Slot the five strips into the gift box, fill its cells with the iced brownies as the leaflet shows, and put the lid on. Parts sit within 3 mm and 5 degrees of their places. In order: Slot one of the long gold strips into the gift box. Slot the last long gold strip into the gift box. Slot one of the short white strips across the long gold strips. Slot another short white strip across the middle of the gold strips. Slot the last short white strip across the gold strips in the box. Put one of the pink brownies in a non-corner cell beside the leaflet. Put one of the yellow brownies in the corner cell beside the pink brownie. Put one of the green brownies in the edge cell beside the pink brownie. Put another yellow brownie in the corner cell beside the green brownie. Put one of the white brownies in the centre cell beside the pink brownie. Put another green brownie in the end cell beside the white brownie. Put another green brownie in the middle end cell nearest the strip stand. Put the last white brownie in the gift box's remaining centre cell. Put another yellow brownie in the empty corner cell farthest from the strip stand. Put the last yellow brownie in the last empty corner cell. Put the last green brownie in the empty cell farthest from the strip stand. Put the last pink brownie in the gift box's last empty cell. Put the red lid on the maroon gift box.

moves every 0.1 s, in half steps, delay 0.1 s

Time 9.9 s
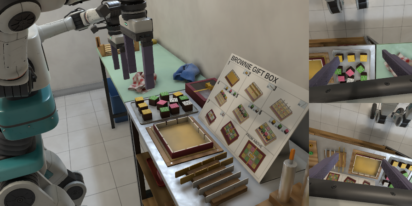C528 R483579435500600500461500592128e433514379 L456610532500600500461500592128e407560587

hold
B501500505
B503500517
B507500533
R501500504 B510500547
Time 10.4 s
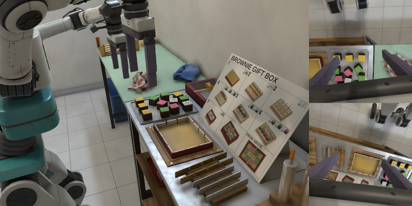C528 R486578442500600500456500590128e439514383 L454610537500600500456500590128e402560590

L499502504 B512501558
B513501565
B513501566
B512501563
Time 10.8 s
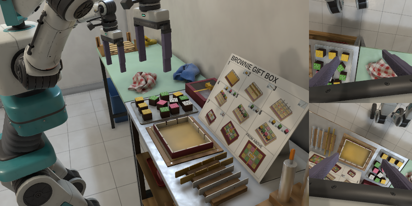C528 R495579470500600500439500580128e460514403 L444611557500600500439500580128e384560598

B511501556
B509500545
B506500531
L502498499 B503500515
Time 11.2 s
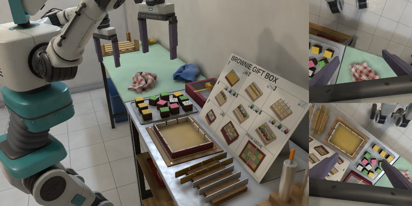C528 R498579491500600499429500570128e473514420 L435611570500600500429500570128e369560602

R499500496 L503498497
R501500496
hold
hold
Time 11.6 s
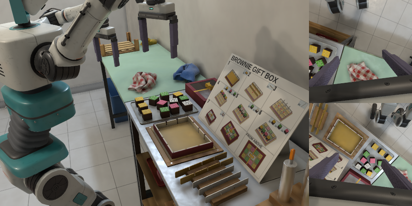C528 R498579491500600500428500570128e473514420 L435610570500600500428500570128e369560602

hold
R501500498500502500500
R506498493501506498500
R512496487501514498500
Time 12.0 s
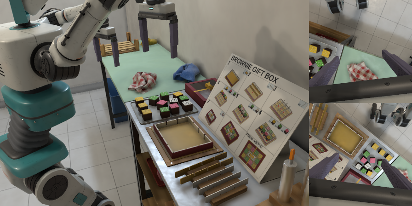C528 R499578490501600500430501571128e473514420 L435610570500600500428500570128e369560602

R517494478501522496500
R524492468500530494500
R532490457500540494500
R534488450502548492500
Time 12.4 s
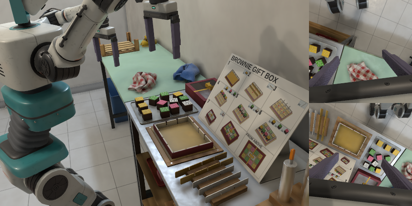C528 R504577484504600500448502586128e471515415 L435610570500600500428500570128e369560602

R536488442504554493500
R539490434504562493500
R539494426506568493500
R536498421508572494500
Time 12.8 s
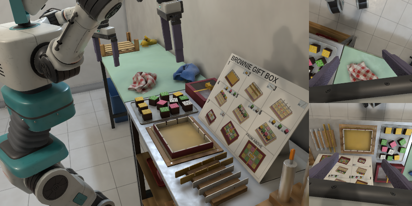C528 R511575471509600501487500599128e468517408 L435610570500600500428500570128e369560602

R534502416507576496500
R530506415507580496500e476526455
R526514414509584498500e480536454
R522524415510584501500e482542455
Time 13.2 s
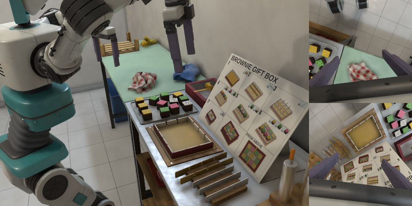C528 R519576450513599502553491584128e461525394 L435610570500600500428500570128e369560602

R518530420510584501500e484544457
R512536426510584503500e486548462
R508544433510584507500e491550468
R507550442510582507500e496554472
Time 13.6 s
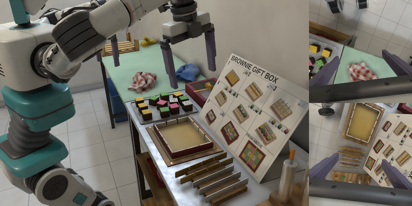C528 R522584433511599503593488534128e458536385 L435610570500600500428500570128e369560602

R506552452508578509500e501554477
R503552461506574508500e505554483
R502552471504572507500e506550487
R502550480503568509500e511546493
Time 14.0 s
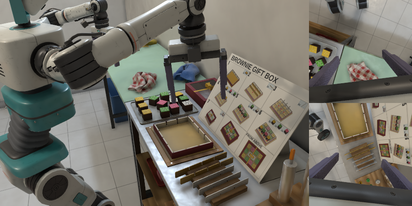C528 R523596424507600504597494475128e459548381 L435610570500600500428500570128e369560602

R502548486502562509500e512546495
R505544491500556506500e511544497
R503540497500552506500e516538503
R504534499500548506500e515530505
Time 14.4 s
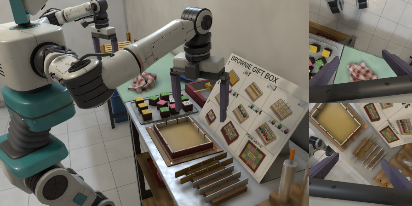C528 R524605422503600503579499439128e461556380 L435610570500600500428500570128e369560602

R504530501499542504500e511526503
R503526503497536503500e510524503
R503522505497532503500e513520506
R505516504498526501500e511516505
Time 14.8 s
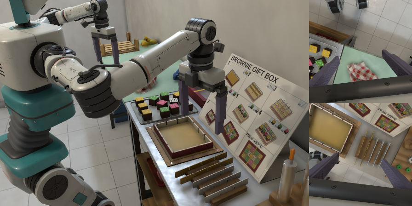C528 R525612423500600501554501416128e464563381 L435610570500600500428500570128e369560602

R503512503498520501500e509512505
R501508502498516501500e507506504
R501506502500510500500e504506501
hold
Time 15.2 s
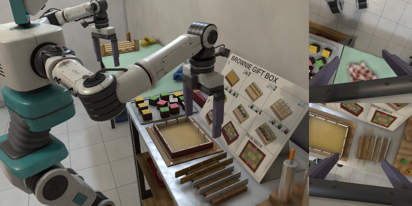C528 R525614423500600500543500410128e466565382 L435610570500600500428500570128e369560602

hold
hold
R500522500500500500477
R500548500500500500460
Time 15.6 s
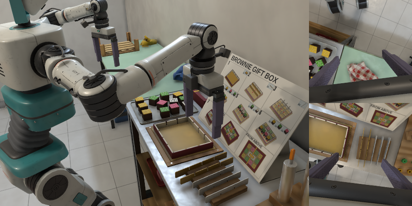C528 R526616424500600500543500410128e465565382 L435610570500600500428500570128e369560602

R500570500500500500460
R500582500500500500460
R501584498500500500460
R500578500501500498460
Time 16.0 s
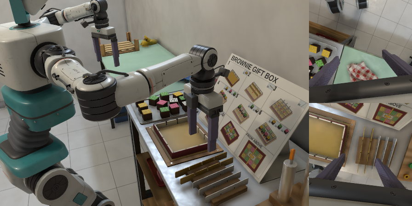C528 R526634423499600500543500409071e464564381 L435610570500600500428500570128e369560602

R500560500501500498460
R500540500500500500473e504508501
R500520500
hold
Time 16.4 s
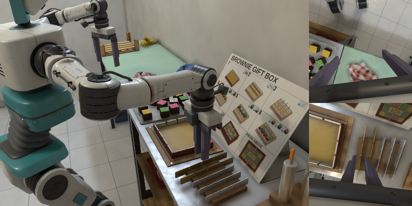C528 R526644423500600500543500410024e465565382 L435610570500600500428500570128e369560602

hold
hold
R502518501
R502534501
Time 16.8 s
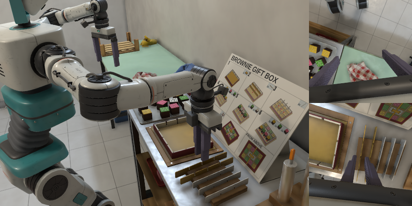C528 R526644423500600500542500409024e465565381 L435610570500600500428500570128e369560602

R500536500
R498528499
R500516500
hold
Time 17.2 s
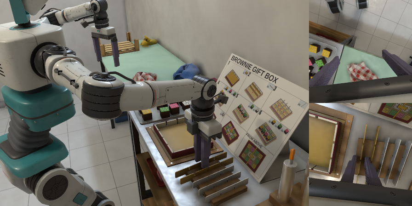C528 R526651423500600500542500409024e466565382 L435610570500600500428500570128e369560602

hold
R499498502500500500476
hold
R500500500
hold
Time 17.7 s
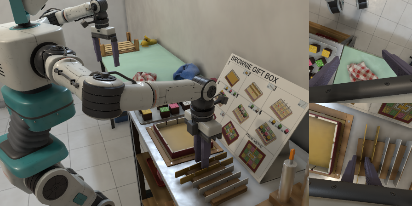C528 R526651424500600500542500409019e466565382 L435610570500600500428500570128e369560602

hold
hold
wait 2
R500472500
R499446502500498500500
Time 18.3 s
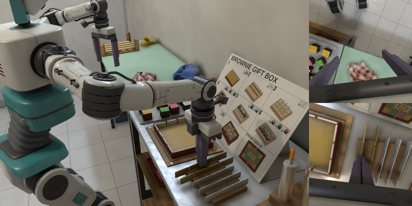C528 R526651423500600500542500409001e466565382 L435610570500600500428500570128e369560602

R498448514500486500500
R496464526500474500500
R496478534500468500500
R495486536500466500500
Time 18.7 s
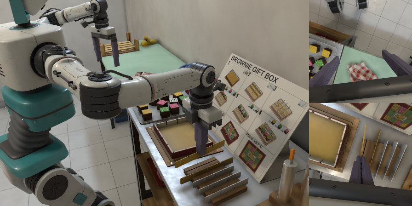C528 R525640427500600500554500416001e466564383 L435610570500600500428500570128e369560602

R495492538500464500500
R495496538500462500500
R495498538500464500500
R495498538500464500500
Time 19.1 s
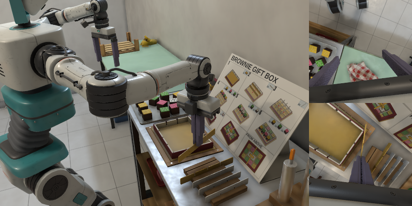C528 R524639436500600500576500435001e470565385 L435610570500600500428500570128e369560602

R495496538500464500500
R495496538502464501500
R495498538502464501500
R494500540500464500500
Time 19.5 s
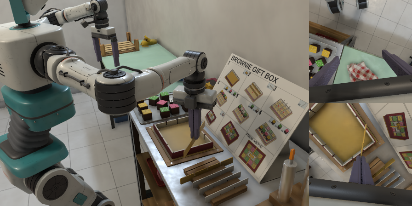C528 R523638444500600500591500459001e474565388 L435610570500600500428500570128e369560602

R494500540500464500500
R495500538500464500500
R495502538500464500500
R495504538500464500500
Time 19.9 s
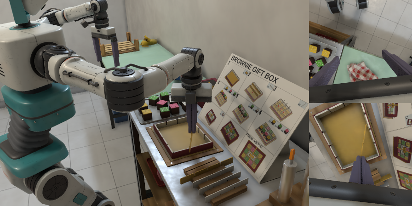C528 R521638453500600500599500486001e479566393 L435610570500600500428500570128e369560602

R495506538500464500500
R493508538500464500500
R494510534500466500500
R496512532500468500500
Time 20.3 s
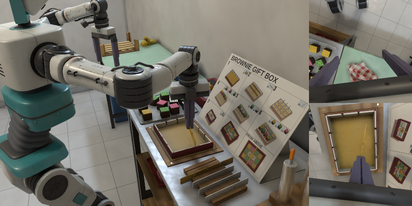C528 R520640462500600500599500514001e483567398 L435610570500600500428500570128e369560602

R496516534500474500500
R494518534500484500500
R496512520502492501500
hold
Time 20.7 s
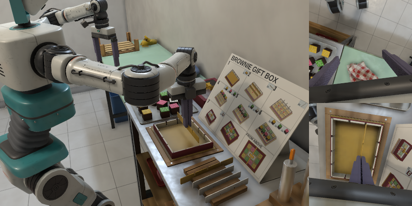C528 R519643469500600500595500531001e486569402 L435610570500600500428500570128e369560602

hold
hold
R500510500
R500520500498502499500
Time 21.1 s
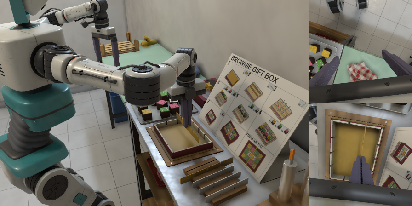C528 R519643469500600501595500531001e486569402 L435610570500600500428500570128e369560602

R500520500
R502516501
R500518500
R500522500
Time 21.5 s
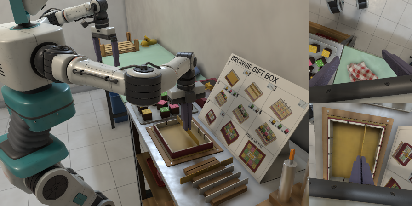C528 R519648469500600500595500530001e487569402 L435610570500600500428500570128e369560602

R500522500
R500520500
R500512500
hold
